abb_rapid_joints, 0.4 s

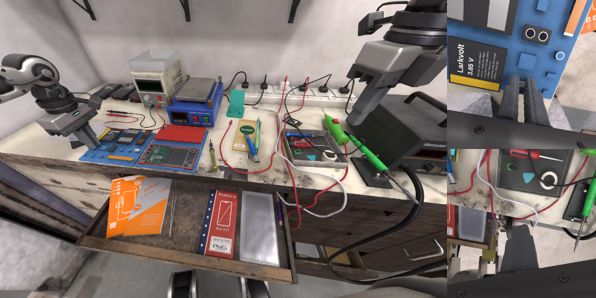R joints 139 70 -110 118 -64 105 39, 330 -300 271, 0 0 -100, 17 -98 0, 0. L joints 93 53 -92 77 -88 91 -81, 515 344 116, -1 0 -100, -96 27 1, 8. Torso joints 228. Base. Head -8 45. Camera 121 -11 432, 70 -10 -71, -14 -99 0
T_ROB_R: MoveAbsJ [138.8,69.8,-110.4,118.0,-63.5,105.2,38.8], vmax, fine, tool0;
T_ROB_R: g_MoveTo 0.0;
T_ROB_L: MoveAbsJ [93.2,52.6,-92.1,77.3,-88.0,91.1,-80.8], vmax, fine, tool0;
T_ROB_L: g_MoveTo 8.4;
Set_torso [228.1];
Set_base [0.0,0.0,0.0];
Set_head [-8.0,45.0];

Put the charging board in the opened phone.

T_ROB_R: g_MoveTo 0.3;
T_ROB_L: MoveAbsJ [94.2,51.4,-91.1,84.4,-87.5,92.4,-72.7], vmax, fine, tool0;
T_ROB_L: g_MoveTo 8.5;
Set_base [-0.1,0.0,0.0];
